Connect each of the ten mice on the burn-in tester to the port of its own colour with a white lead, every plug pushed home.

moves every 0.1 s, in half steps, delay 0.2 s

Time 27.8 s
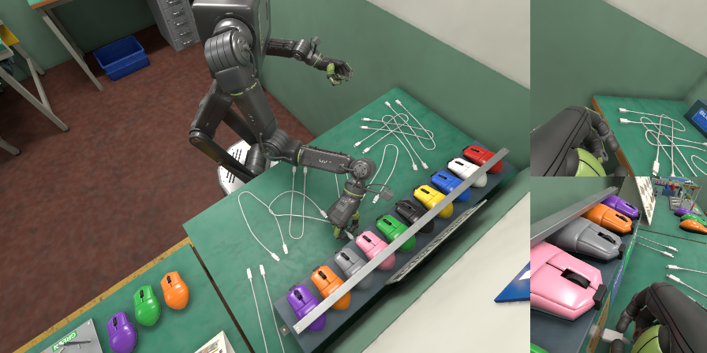C561 R555702307526587458415500447002t517535606i518558609m506545563r490543556l478541551e500677379 L572688461539547421410500457009t517470607i518436608m506456574r490460566l478461560e471683533

R512498489t508525482i508469472
R505498494
R501498499499496499500
hold
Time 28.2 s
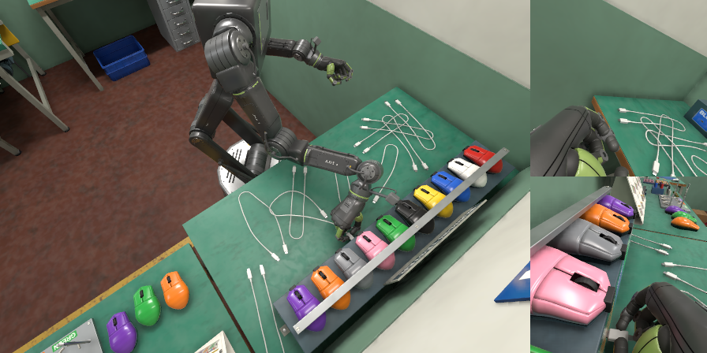C561 R557702305523587457412500452000t514537604i518560610m506545563r490543556l478541551e504675378 L572688461539547421410500457009t517470607i518436608m506456574r490460566l478461560e471683533

R503498500
hold
hold
R500498500
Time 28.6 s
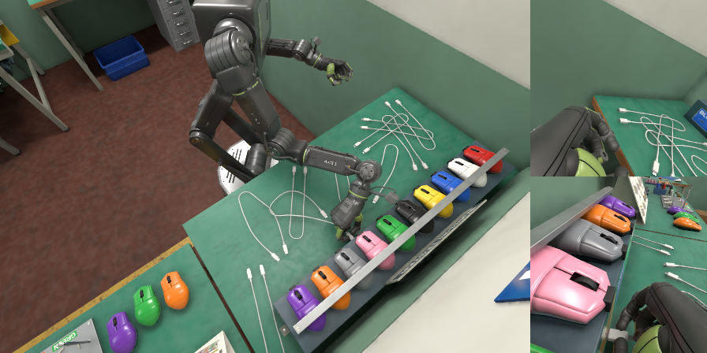C561 R557702305524587457413500451000t515537605i518560610m506545563r490543556l478541551e503675378 L572688461539547421410500457009t517470607i518436608m506456574r490460566l478461560e471683533

R499498501t506519488i506474480
Rt502507497i502490495
Rt500499500i500501500
Rt500497500i500504500
Rt500495501i499506500
Rt501490502i499509498m500499505r500498503l500500503
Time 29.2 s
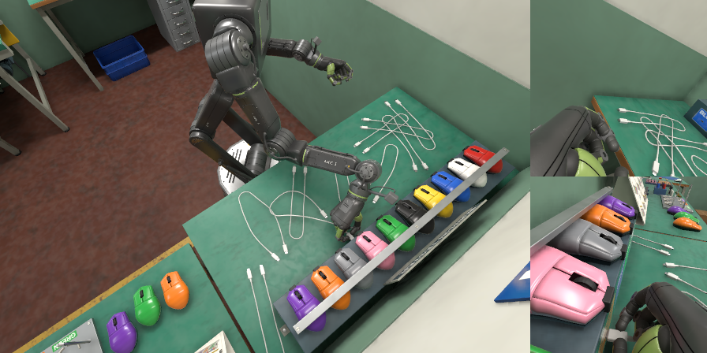C561 R557702305525587457413500451001t515536605i519559610m506545563r490543556l478541551e502675378 L572688461539547421410500457009t517470607i518436608m506456574r490460566l478461560e471683533

Rt502493501i499505498m500498507r500499503l500499503
Ri500502498m500499508r500498506l501498506
Ri500499500m500500506r500499504l501499504
R493500507500496500500m500500505l500500503
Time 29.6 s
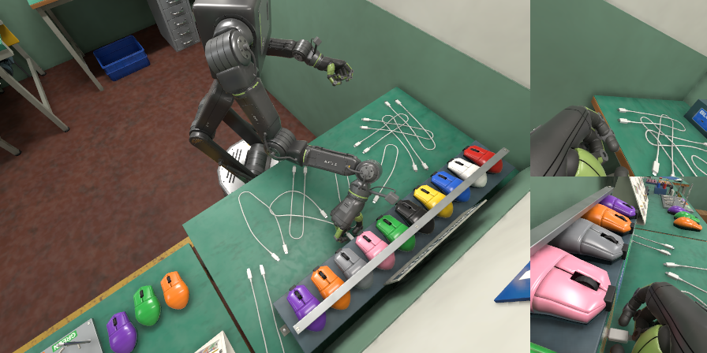C561 R557703305525587457413500451013t516528606i518568608m506544567r490542558l478541553e503675378 L572688461539547421410500457009t517470607i518436608m506456574r490460566l478461560e471683533

R488502513500492500500i500499500r500500502l500500502
R485502516500490500500r500500502
R487502515500490500500r500500502e472512502
R492500509r500500502l501500501
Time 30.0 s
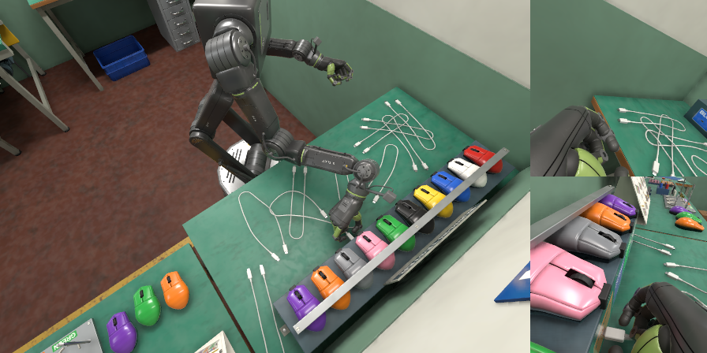C561 R556703306525587457414500449013t517527606i518567608m506544573r490541562l478540557e500677379 L572688461539547421410500457009t517470607i518436608m506456574r490460566l478461560e471683533

R497498503
hold
Rr500499501l500499501
Rt500505500i500495500
R499496501
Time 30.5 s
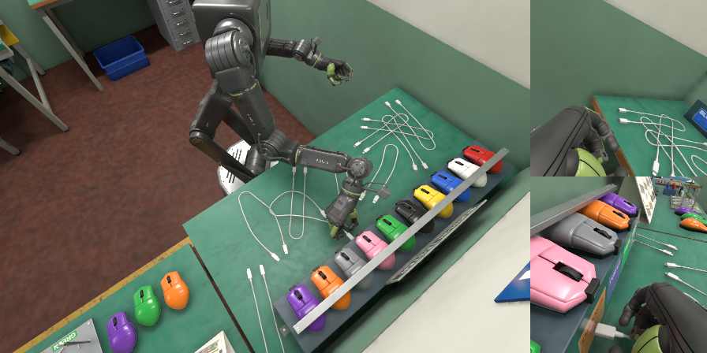C561 R554704308528587459417500444013t517527606i518567608m506543574r490541565l479540559e496678379 L572688461539547421410500457009t517470607i518436608m506456574r490460566l478461560e471683533

R499494501i500495500
Rt501502500i501495500
Ri501495500
Rt501501500i501495500
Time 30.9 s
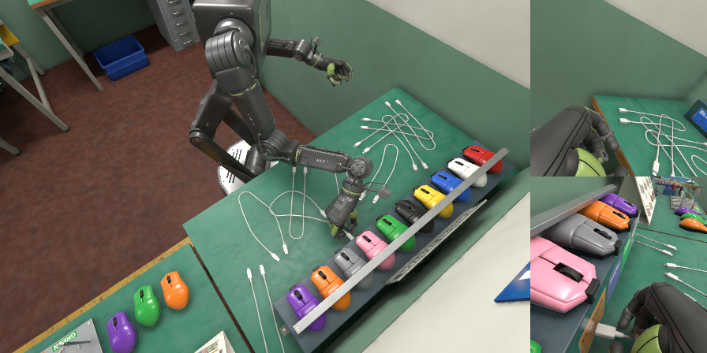C561 R554703309528587459417500444006t517532606i518562608m506543574r490540566l478539560e497678379 L572688461539547421410500457009t517470607i518436608m506456574r490460566l478461560e471683533

Rt500503500
Rt500504500i500500499
hold
Rt500499500i500499500
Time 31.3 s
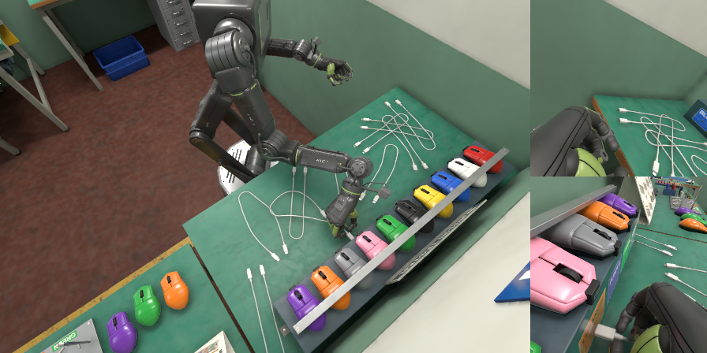C561 R554703308528587459417500444001t518534606i519557608m506543574r490540566l478539560e497678379 L572688461539547421410500457009t517470607i518436608m506456574r490460566l478461560e471683533

Rt500504497i501493497m500500499r500500499l501501499
Rt501510494i502487494m500500497r500500497l501500497
Rt502516491i503484490
Rm500500497r500500497l501500497
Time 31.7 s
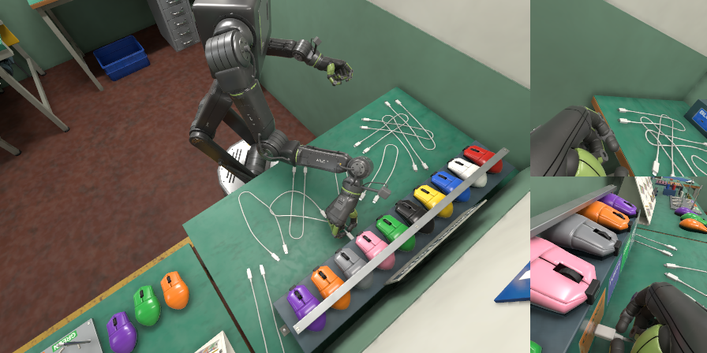C561 R554703308528587459417500444000t518535606i519557608m506543573r490540565l479539559e497678379 L572688461539547421410500457009t517470607i518436608m506456574r490460566l478461560e471683533

R501500501t502517490i504483489m500500497r500500497l501501497
R507500498500502500500m500500497
R508498494500504500500m500500497r500500497l500500498
R512496489m500500497r500501497l500500498
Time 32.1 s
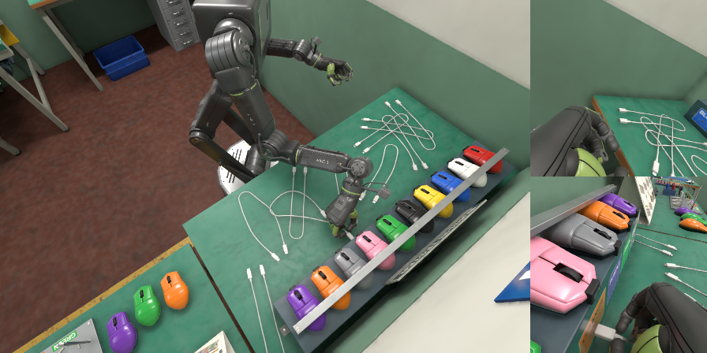C561 R554704308527587459417500445000t518535606i518557608m506544569r490540561l479539555e497678379 L572688461539547421410500457009t517470607i518436608m506456574r490460566l478461560e471683533

R512496487499504499500
R512494487m500500497r500501498l500501498
hold
R507496495500496500500
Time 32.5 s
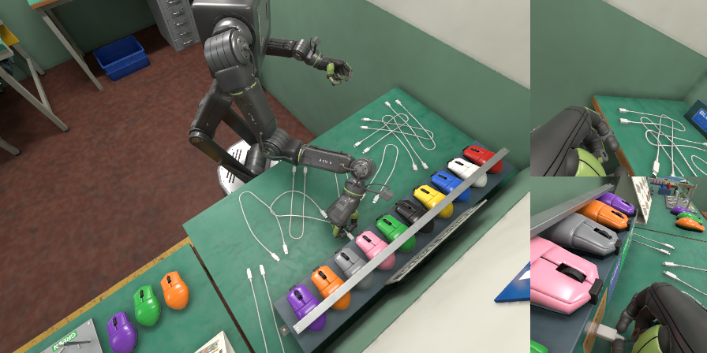C561 R555704308526587458415500448000t516535606i518557609m507544566r490540558l479540553e499677379 L572688461539547420410500457009t517470607i518436608m506456574r490460566l478461560e471683533

R503496500500494500500m500501498r500501499l500501499
R501498501
hold
Rt504517490r499501499l500501499
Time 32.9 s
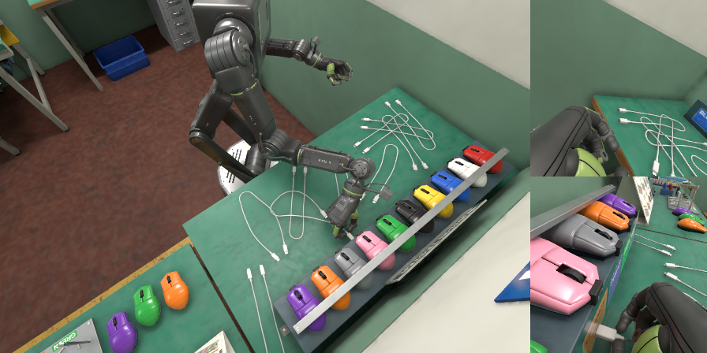C561 R555703308526587458416500446000t516535606i518557609m507544564r490541557l478541552e498678379 L572688461539547421410500457009t517470607i518436608m506456574r490460566l478461560e471683533

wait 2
R501498501
R499498501t503513493i503486492r500501500
Rt501505498i501495498r500501500
Rt500499500i500501500r500499500
R500498503t500497500i500504500r500499500
Rt500494501i499506499
Rt501494500i499509499m500499505r500499504l501498503
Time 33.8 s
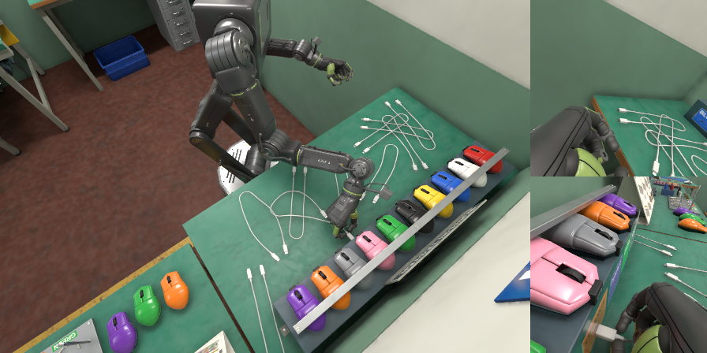C561 R555703308527587459416500445001t516535607i518557609m507545563r490543556l478542551e498678379 L572688461539547421410500457009t517470607i518436608m506456574r490460566l478461560e471683533

Ri499505499m500498507l500499503
Rt501499499m500498508r500499508l501498506
R497496503m500500506l500499504
R496488504i500499500m500501504
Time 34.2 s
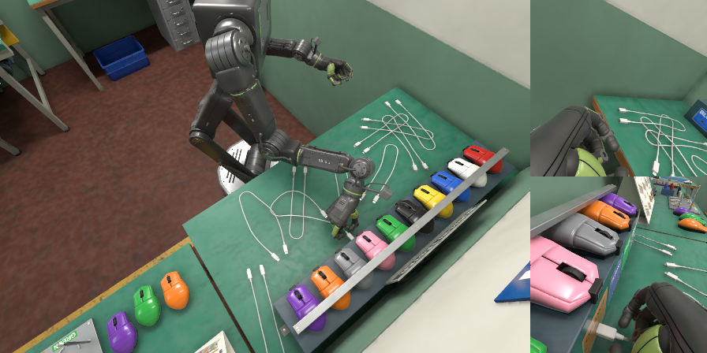C561 R555704308527587459416500445009t517530607i518564608m507544565r490541558l478541552e498678379 L572688461539547421410500457009t517470607i518436608m506456574r490460566l478461560e471683533

R495478509m500501503r500500502l500500502
R484468524
R473464543499498499500r500500501l501500502
R465466560497494497500r500500501
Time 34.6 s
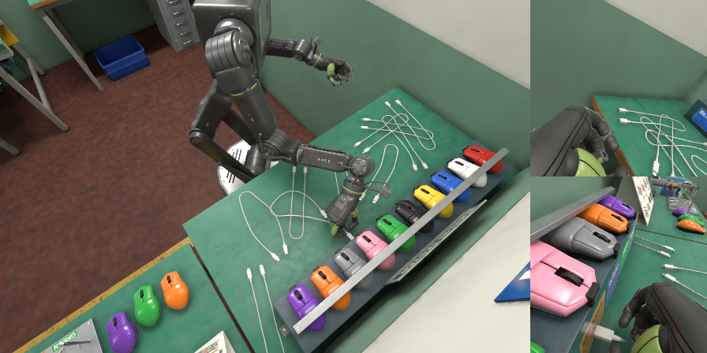C561 R554701309527587459416500446010t517529606i517565608m507543573r490540565l478540557e498678380 L572688461539547421410500457009t517470607i518436608m506456574r490460566l478461560e471683533

R467470570495490493500
R479476580491480489500e434526538
R492482590485468484500e419526540
R506486592480460477500e409520542
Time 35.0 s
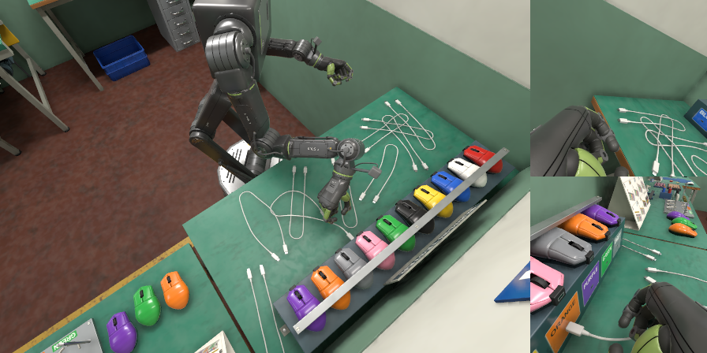C561 R548694321531585458419501442009t517529606i518565608m507543574r490540566l479540559e489683386 L572688461539547421410500457009t517470607i518436608m506456574r490460566l478461560e471683533

R515486591477456474500e402510522
R518486591479454473500e400500507
R518488591483454471500e404494502
R519488590487454470500e409488499
